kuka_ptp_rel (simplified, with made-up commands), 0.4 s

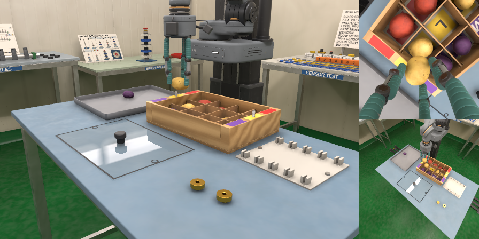R joints -84 72 32 100 -15 56 -3, 446 233 135, 0 0 -100, 1 100 0, 51. Torso joints 797. Base. Camera 1080 1015 336, -60 -74 -32, -78 63 0

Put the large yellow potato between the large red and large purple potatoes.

PTP_REL {A1 -3.33, A2 -8.22, A3 6.06, A4 -5.08, A5 0.28, A6 -1.26, A7 11.99}
GRIP(41.2)
